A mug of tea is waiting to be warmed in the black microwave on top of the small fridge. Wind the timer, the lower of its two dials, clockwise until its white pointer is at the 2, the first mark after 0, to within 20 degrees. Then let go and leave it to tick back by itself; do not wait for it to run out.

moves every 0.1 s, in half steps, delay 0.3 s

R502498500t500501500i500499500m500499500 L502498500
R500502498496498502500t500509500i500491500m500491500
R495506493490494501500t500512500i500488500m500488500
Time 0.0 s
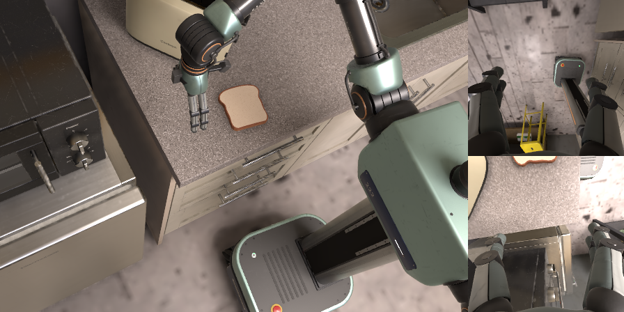C566 R522745376500600500539500408126t500425646i512574647m488574647e584661419 L602753195500600500461500592126t500575645i512426647m488426647e669652198

R488510486484488502500t500511500i500489500m500489500
R480516480477484505500t500508499i500490499m500490499 L504498500
R477520475471482507500t500506500i500489500m500489500
R475520473467482506500t500506500i500489500m500489500
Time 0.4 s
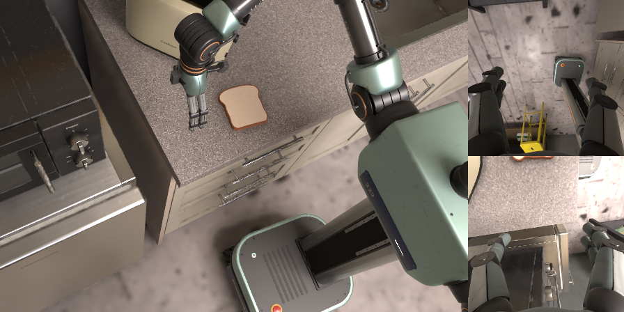C566 R521746374499600493543494410109t500436646i512562647m488562647e583663421 L602753195500600500462500592126t500575645i512426647m488426647e669652198

R477520471467482506500t500506500i500488500m500488500
R479520471467482508500t500507500i500490500m500490500
R481520470467482510500t500508500i500496500m500496500
R485520472467484510500t500508500i500497500m500497500
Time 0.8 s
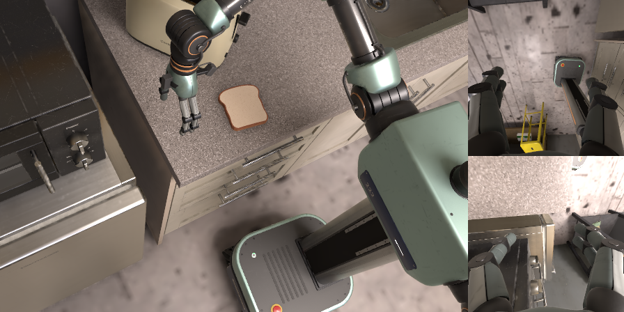C566 R514752366498595467557474422085t500445646i512547647m488547647e581670424 L602753195500600500462500592126t500575645i512426647m488426647e670652198

R487520472467484510500t500499500i500499500m500499500
R487520472464484512500t500504500i500492499m500492499
R487518474464488514500t500502500i500499500m500499500
R487518474466490514500t500505500
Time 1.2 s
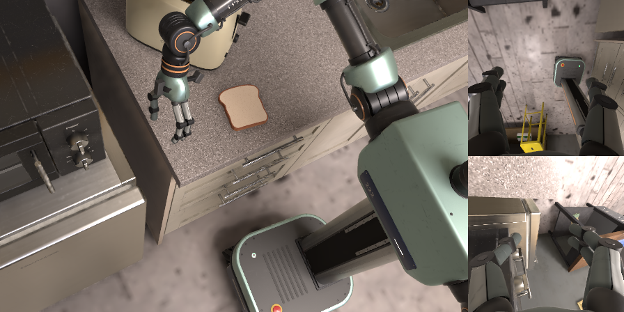C566 R511756360497585447566462435075t500451646i512544647m488544647e578677426 L602753195500600500462500592126t500575645i512426647m488426647e670652198

R489520475468490518500
R491520475467492520500
R493518475469494522500
R495516477473496527500
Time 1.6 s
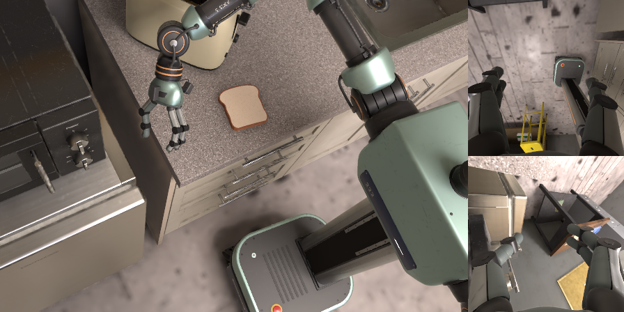C566 R507760354494569427576456452071t500455646i512542647m488542647e575682425 L602753195500600500462500592126t500575645i512426647m488426647e670652198

R497514477474498529500
R498512480476502529500
R500510482480506532500
R504508482484508532500
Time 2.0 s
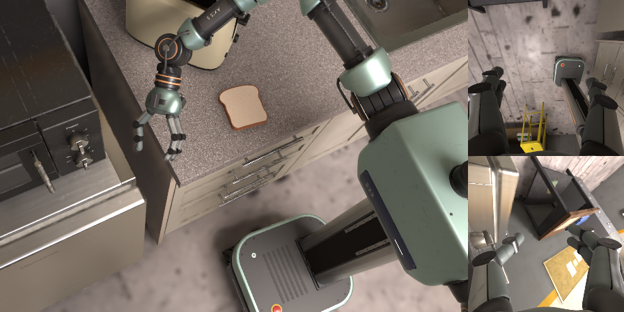C566 R505764349486550415585461463070t500455646i512542647m488542647e571686424 L602753195500600500462500592126t500575645i512426647m488426647e670652198

R508506487488514533500
R509502491492520533500
R509500495498524530500
R506500497505526525500
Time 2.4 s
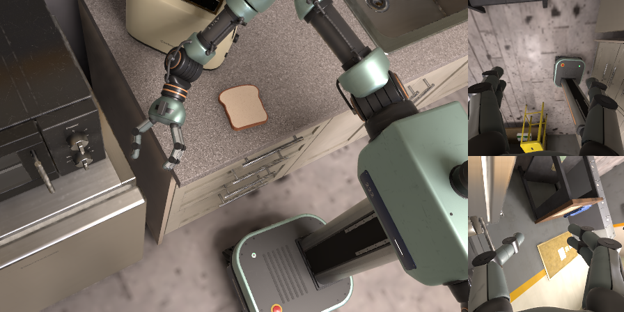C566 R504766345470534411589477461070t500455646i512542647m488542647e572692427 L602753195500600500462500592126t500575645i512426647m488426647e670652198

R505498495510524519500e569602547
R499498490516524516500 L502500500
R491496489521524513500
R490500485524518505500e541616495
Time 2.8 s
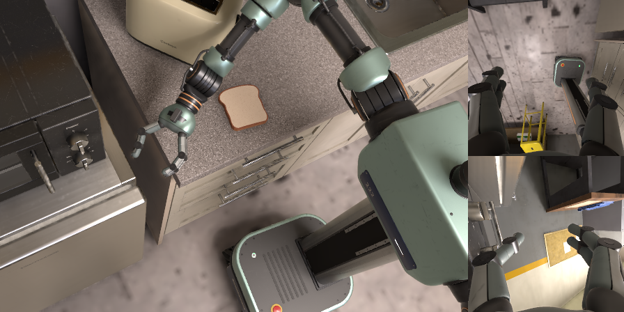C566 R505767344449529419584494445070t500455646i512542647m488542647e585708437 L602753195500600500462500592126t500575645i512426647m488426647e670652198

R490502483524512501500e531626476
R490502479526508499500
R484500480530508498500
R480502485535506496500
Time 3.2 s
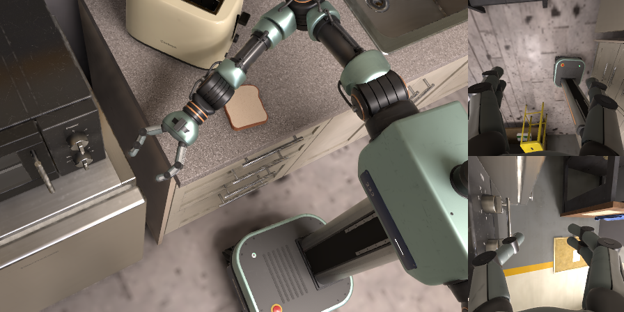C566 R502767340437539433575509435070t500455646i512542647m488542647e594733437 L602753195500600500462500592126t500575645i512426647m488426647e669652198

R480502485535504494500
R477504487537502492500
R477504489539500491500
R479502491540500489500
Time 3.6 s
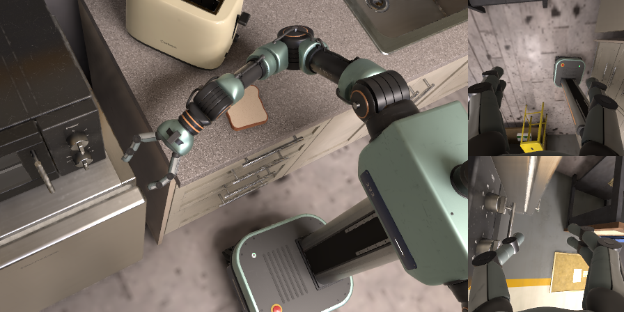C566 R498768337436554445573522435070t500455646i512542647m488542647e592758421 L602753195500600500462500592126t500575645i512426647m488426647e669652198

R481502494538498488500
R480502496539498491500
R480506496539498493500
R479506493539498493500
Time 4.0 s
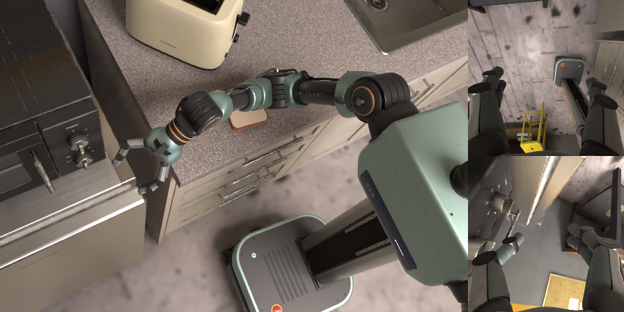C566 R492769335442573464577534446070t500455646i512542647m488542647e582770396 L602753195500600500462500592126t500575645i512426647m488426647e669652198

R477508493539500493500
R475510493539502495500
R476512495540504499500
R478514497540504501500
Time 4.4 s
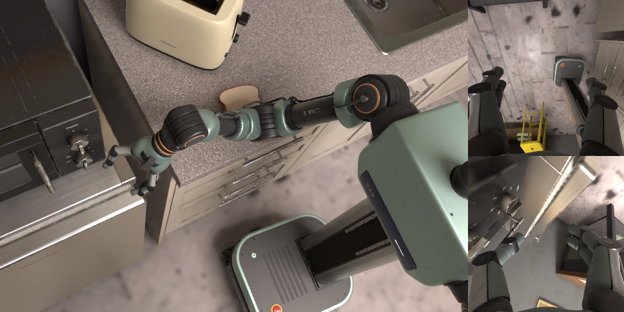C566 R486771334446583486579544458070t500455646i512542647m488542647e575771372 L602753195500600500462500592126t500575645i512426647m488426647e669652198

R480514500540504501500
R482512500540506503500
R484512500538506505500
R488512501540504503500
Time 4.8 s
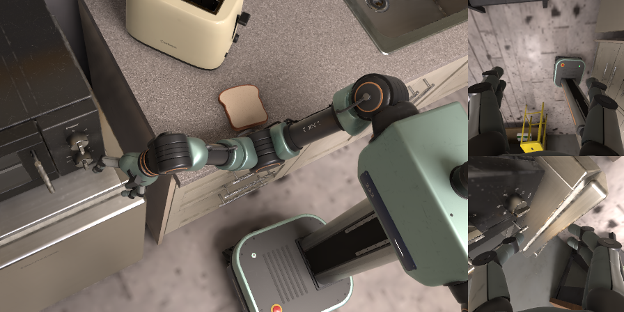C566 R482774333447584509579553469070t500455646i512542647m488542647e574770354 L602753195500600500462500592126t500575645i512426647m488426647e669652198

R488512501540504503500
R490510499538504503500
R490510499540504503500
R492508499538504503500
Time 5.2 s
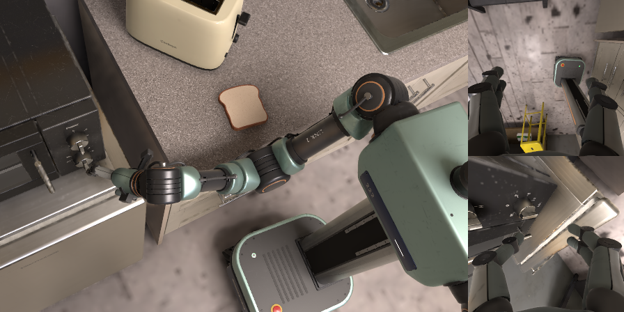C566 R478777333446576537577562486070t500455646i512542647m488542647e576767342 L602753195500600500462500592126t500575645i512426647m488426647e669652198

R492510497540504503500
R492510497538502503500
R492510497538500503500
R492510499538500505500
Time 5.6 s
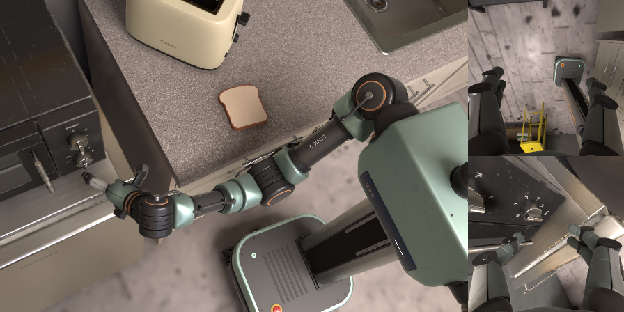C566 R476779333447563556576565500070t500455646i512542647m488542647e577764334 L602753195500600500462500592126t500575645i512426647m488426647e669652198

R492512499540500505500
R492512499538500505500
R492514501538498505500
R494512503534496504500
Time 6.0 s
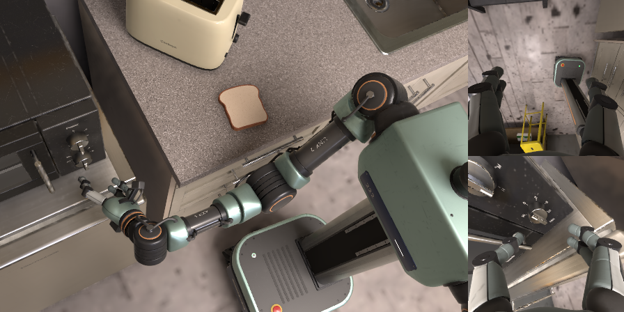C566 R474781332445540573575563521070t500455646i512542647m488542647e575761330 L602753195500600500462500592126t500575645i512426647m488426647e670652198

R496510503528494503500
R498506502520496502500
R500504502514496502500
hold
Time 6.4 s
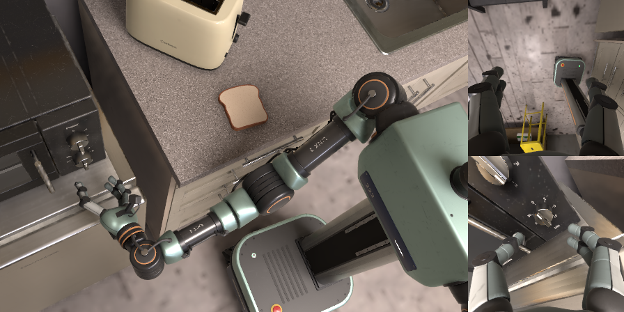C566 R472784332443522579572559536070t500455646i512542647m488542647e573757328 L602753195500600500462500592126t500575645i512426647m488426647e670652198

hold
hold
hold
hold
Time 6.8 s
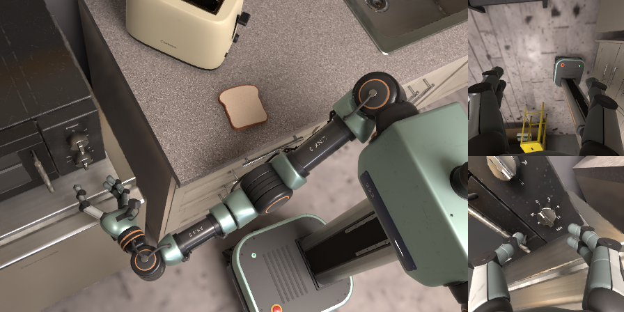C566 R472784331441517579571557541070t500455646i512542647m488542647e572756328 L602753195500600500462500592126t500575645i512426647m488426647e670652198

hold
R503498506
R505496509
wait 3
R496498514t500503500i500497500m500497500
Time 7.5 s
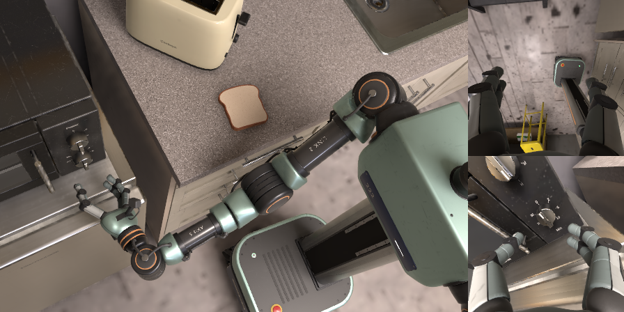C566 R472784332441517579571557541070t500455646i512542647m488542647e573757328 L602753195500600500462500592126t500575645i512426647m488426647e670652198

R489498527t500504500i500495500m500495500
R481500538t500504500
R479500542t500505500i500495500m500495500
R479498542t500505500i500495500m500495500
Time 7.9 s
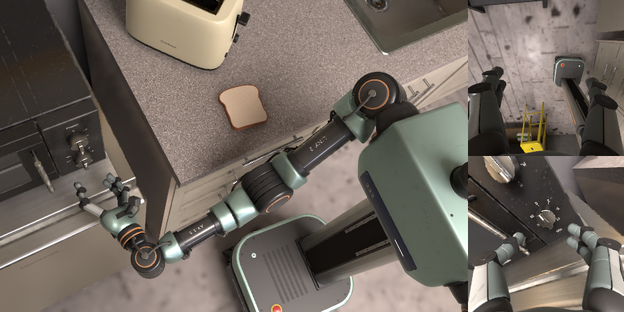C566 R470784335441517579571557541065t500458646i512539647m488539647e572757329 L602753195500600500462500592126t500575645i512426647m488426647e670652198

R481498538t500505500i500495500m500495500
R484498530t500505500i500495500m500495500
R489498523t500505500i500495500m500495500
R494498517t500505500i500495500m500495500
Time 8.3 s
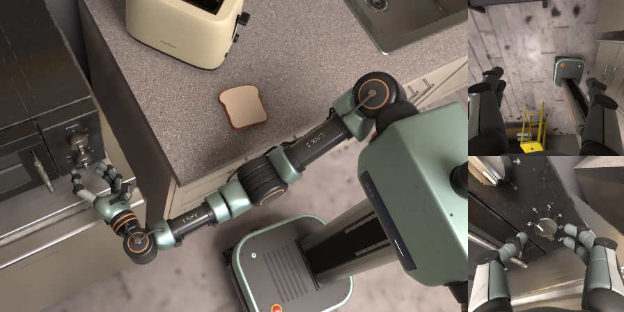C566 R466784342441517579571557541055t500463646i512535647m488535647e569757334 L602753195500600500462500592126t500575645i512426647m488426647e670652198

R497498512t500506500i500494500m500494500
R499498508t500506500i500494500m500494500
Rt500506500i500494500m500494500
Rt500506500i500499500m500494500
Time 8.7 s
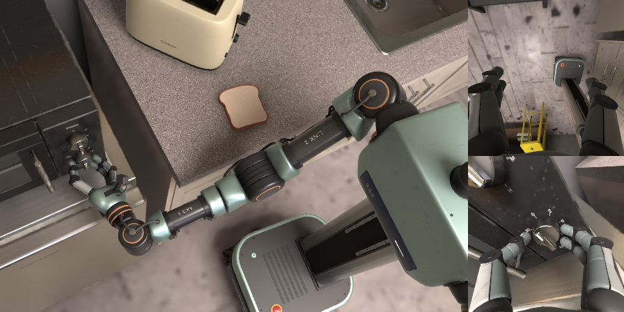C566 R464784346441517579571557541042t500470646i512528647m488528647e568757335 L602753195500600500462500592126t500575645i512426647m488426647e670652198

Rt500501499m500494499
Rt500507498i500494499m500496499
R502498504500500502500t500516494i500486496m500489496
R502498504495500509500t500520493i500483495m500487495
R504498502490500517500m500487496
R504498502485500526500t500520493m500487496
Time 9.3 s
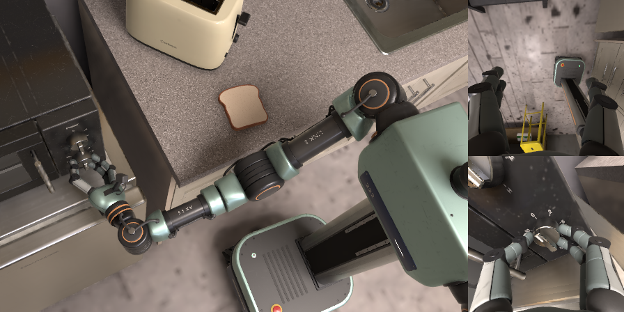C566 R464784346441517579571557541036t500473646i512527647m488524647e567757336 L602753195500600500462500592126t500575645i512426647m488426647e670652198

R504498502482500532500t500522492i500482495m500485495
R504498502480500534500t500525491i500480494m500483495
R504498502480500536500t500526490i500479493m500482494
R504498502480500536500m500483494
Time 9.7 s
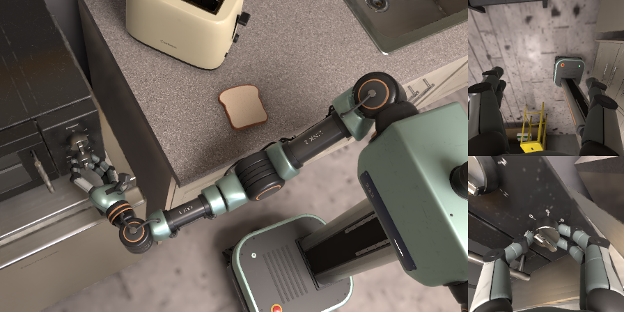C566 R464784346439515578562570535034t500474645i512526647m488523646e569759336 L602753195500600500462500592126t500575645i512426647m488426647e670652198

R503500504480500534500
R506500503480500534500
R506500503480500536500
R504500502480500536500
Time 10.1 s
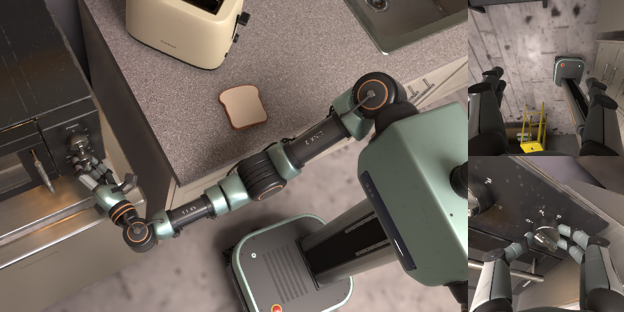C566 R463784346436510576542588524033t500474645i512526647m488522646e571761337 L602753195500600500462500592126t500575645i512426647m488426647e670652198

R504500502480500534500
R504500502482500530500
R504500502485500524500
hold
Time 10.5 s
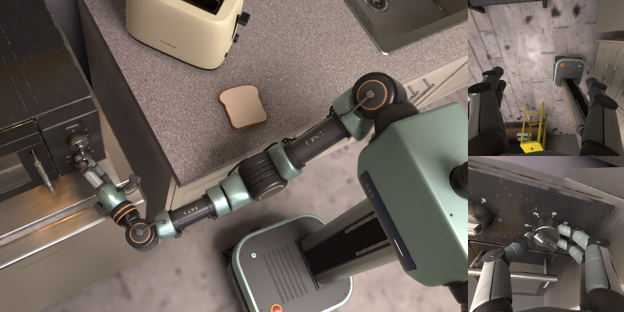C566 R463784346434504575519598511033t500474645i512526646m488522646e571761337 L602753195500600500462500592126t500575645i512426647m488426647e670652198

hold
hold
hold
R506500503t500522492i500482495m500485495
